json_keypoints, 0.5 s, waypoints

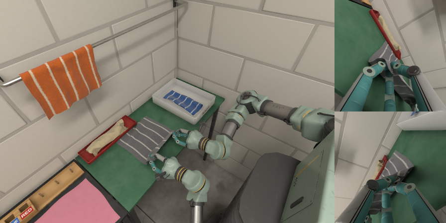R 585 -103 894, 98 0 -22, -22 0 -98, 6, tips 0 5 144, -14 7 137, -11 -7 144. L 587 76 892, 98 0 -21, 21 0 98, 0, tips 0 8 148, 5 -4 147, -5 -5 148. Base. Camera 260 355 1625, 44 -54 -72, -79 -61 -3
{"right": {"points": [468.3, -102.7, 920.0, 588.3, -102.9, 906.4, 582.5, -102.9, 880.8], "thumb": [0.0, 4.9, 143.8], "index": [-14.1, 6.7, 136.6], "middle": [-10.8, -7.1, 143.6]}, "left": {"points": [470.2, 76.8, 917.5, 589.6, 76.2, 901.7, 585.3, 76.3, 882.2], "thumb": [0.0, 7.8, 147.7], "index": [4.6, -4.0, 147.2], "middle": [-4.9, -5.3, 148.0]}, "base": [0.0, 0.0, 0.000]}

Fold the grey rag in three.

{"right": {"points": [433.6, -103.0, 890.3, 557.8, -103.1, 896.8, 543.9, -103.2, 832.8], "thumb": [0.0, 29.0, 122.7], "index": [-26.9, -15.9, 115.7], "middle": [28.2, -16.3, 111.4]}, "left": {"points": [435.6, 76.4, 887.0, 560.5, 75.6, 897.9, 545.6, 76.2, 826.8], "thumb": [0.0, -27.6, 121.1], "index": [-31.5, 18.0, 108.2], "middle": [33.2, 19.7, 106.3]}, "base": [0.0, 0.1, 0.000]}
